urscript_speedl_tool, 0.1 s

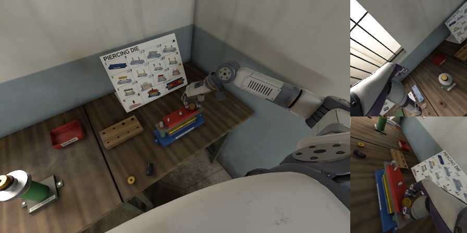R 78 527 456, -2 100 2, -98 -2 19, 19, tips 14 29 124, 25 63 126, 6 65 125, -10 41 63, -21 39 57. L -595 134 -3, 0 100 0, 41 0 -91, 96, tips 15 12 123, 21 -106 124, 4 -106 125, -13 -107 122, -28 -104 102. Base. Head -24 53. Camera 1514, 0 80 60, 100 0 0

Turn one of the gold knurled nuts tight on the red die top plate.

speedl(in_tool([0.003, 0.004, 0.009, -0.01, 0.02, 1.51]), a=5) # right
rq_move(242) # right
set_thumb([0.003, 0.014, -0.004]) # right
set_index([-0.004, -0.014, -0.010]) # right
set_middle([0.002, -0.014, -0.014]) # right
set_ring([0.000, 0.000, -0.012]) # right
set_little([0.000, 0.000, 0.000]) # right
speedl(in_tool([0.000, 0.000, 0.000, 0.00, 0.00, 0.00]), a=5) # left
rq_move(0) # left
set_thumb([0.000, 0.000, 0.000]) # left
set_index([0.000, 0.000, 0.000]) # left
set_middle([0.000, 0.000, 0.000]) # left
set_ring([0.000, 0.000, 0.000]) # left
set_little([0.000, 0.000, 0.000]) # left
set_base([0.000, 0.000, 0.00])
set_head([0.00, 0.00])
